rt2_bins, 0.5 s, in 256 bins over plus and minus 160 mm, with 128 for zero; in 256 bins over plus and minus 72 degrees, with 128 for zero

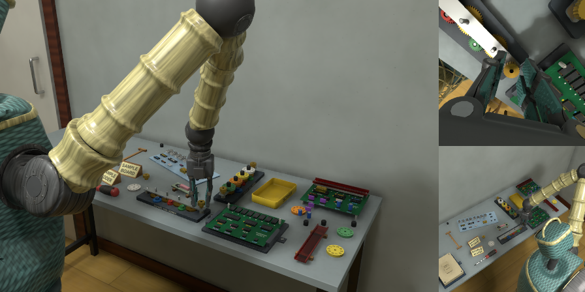R 512 -328 66, 1 1 -100, 39 -92 0, 28. Base. Camera -483 -908 715, 82 43 -38, 46 -89 0

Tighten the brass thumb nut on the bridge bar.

0 128 128 126 128 128 227 215 128 128 128
